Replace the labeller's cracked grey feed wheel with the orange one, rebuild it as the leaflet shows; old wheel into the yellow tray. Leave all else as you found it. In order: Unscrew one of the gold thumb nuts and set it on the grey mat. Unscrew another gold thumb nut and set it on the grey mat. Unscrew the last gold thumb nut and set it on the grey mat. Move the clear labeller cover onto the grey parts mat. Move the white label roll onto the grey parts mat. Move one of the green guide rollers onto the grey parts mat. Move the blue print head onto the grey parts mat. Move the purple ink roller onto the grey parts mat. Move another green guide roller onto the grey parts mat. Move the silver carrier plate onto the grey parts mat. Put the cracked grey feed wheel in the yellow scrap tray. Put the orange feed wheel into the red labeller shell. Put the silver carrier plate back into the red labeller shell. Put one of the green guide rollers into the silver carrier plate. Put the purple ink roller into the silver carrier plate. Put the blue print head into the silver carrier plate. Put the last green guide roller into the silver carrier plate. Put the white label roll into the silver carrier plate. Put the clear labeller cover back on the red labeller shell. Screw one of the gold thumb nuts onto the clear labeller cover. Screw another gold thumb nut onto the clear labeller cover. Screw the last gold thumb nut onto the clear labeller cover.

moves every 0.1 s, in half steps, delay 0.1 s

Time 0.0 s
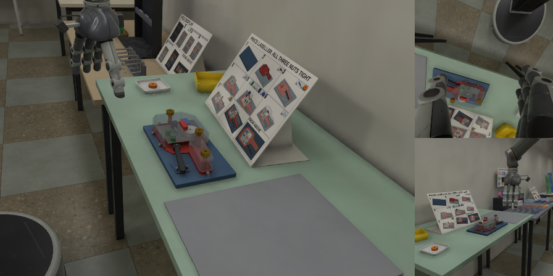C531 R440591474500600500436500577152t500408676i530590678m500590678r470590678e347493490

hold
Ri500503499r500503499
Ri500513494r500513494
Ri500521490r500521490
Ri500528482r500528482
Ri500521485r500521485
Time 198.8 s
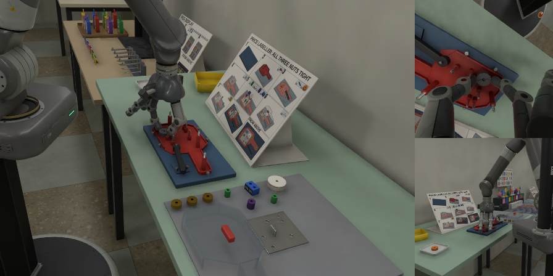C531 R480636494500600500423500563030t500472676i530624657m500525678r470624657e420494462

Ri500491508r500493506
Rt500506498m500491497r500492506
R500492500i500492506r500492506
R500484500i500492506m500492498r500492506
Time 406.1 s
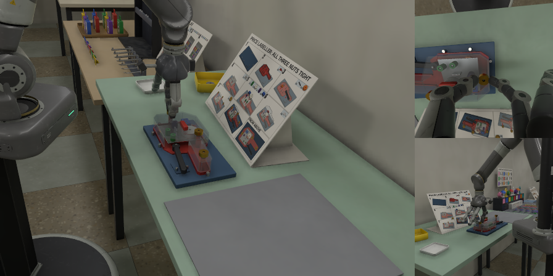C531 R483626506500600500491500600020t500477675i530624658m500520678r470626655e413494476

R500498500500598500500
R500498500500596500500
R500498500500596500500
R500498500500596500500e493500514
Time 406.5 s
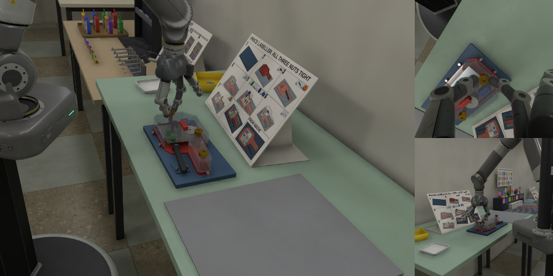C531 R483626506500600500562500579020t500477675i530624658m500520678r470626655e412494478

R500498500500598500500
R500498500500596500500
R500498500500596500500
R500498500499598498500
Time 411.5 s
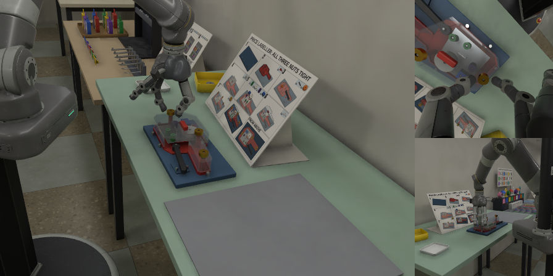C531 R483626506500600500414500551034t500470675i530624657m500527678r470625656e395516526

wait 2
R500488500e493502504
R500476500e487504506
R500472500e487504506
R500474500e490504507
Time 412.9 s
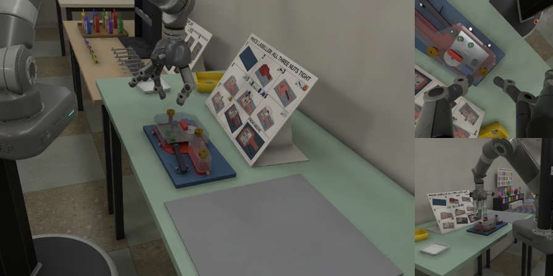C531 R483611506500600500414500551052t500462676i530624657m500537678r470625656e390519530

R513420494e503516515
R519424492e513514513
R518440491e519514511
R514458493e519514511
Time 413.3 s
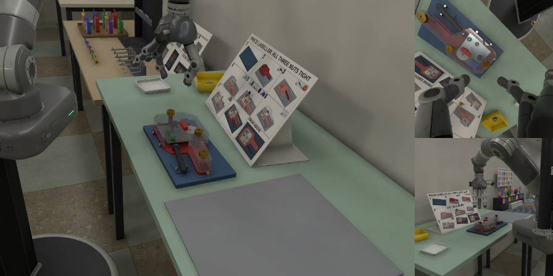C531 R486595505500600500414500551060t500457675i530624657m500540678r470625656e392522533

R507478496e512508507
R503494498
hold
hold
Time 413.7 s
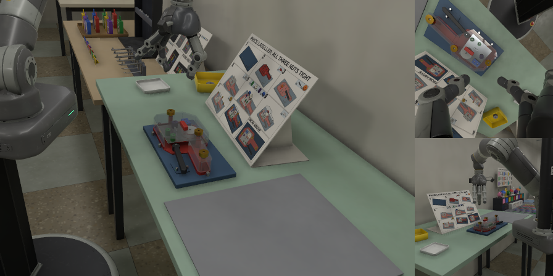C531 R487593504500600500414500551060t500457675i530624657m500540678r470625656e393523534

hold
hold
hold
hold
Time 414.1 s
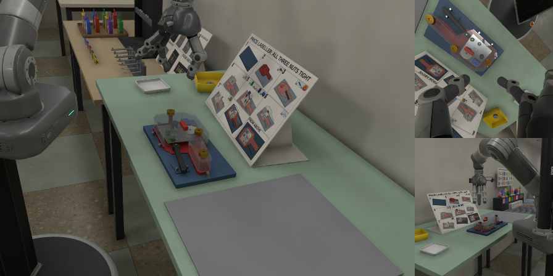C531 R487593504500600500414500551060t500457675i530624657m500540678r470625656e393523534

hold
hold
hold
hold
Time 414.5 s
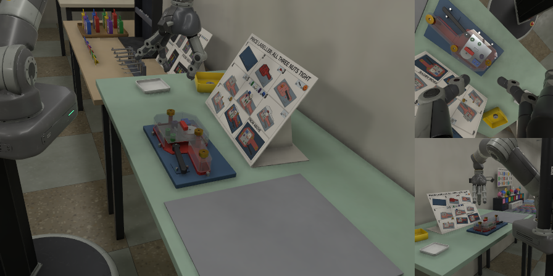C531 R487593504500600500414500551060t500457675i530624657m500540678r470625656e393523534

done
